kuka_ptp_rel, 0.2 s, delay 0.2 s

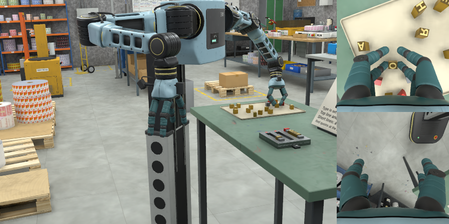R joints 91 147 -102 138 -99 83 82, 150 -480 1071, 0 0 -100, 0 100 0, 112, tips 19 -66 131, 19 66 131, -19 66 131, -19 -66 131. L joints 49 88 -115 57 165 -57 -50, 227 608 894, 16 -39 -90, -92 -39 0, 15, tips 19 16 131, 19 -15 131, -19 -17 132, -19 17 132. Torso joints 856. Base. Camera 627 -1361 1369, -46 85 -25, 88 46 -4

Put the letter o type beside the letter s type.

L: PTP_REL {A1 0.81, A2 1.50, A3 0.70, A4 1.74, A5 -1.97, A6 0.10, A7 1.19}
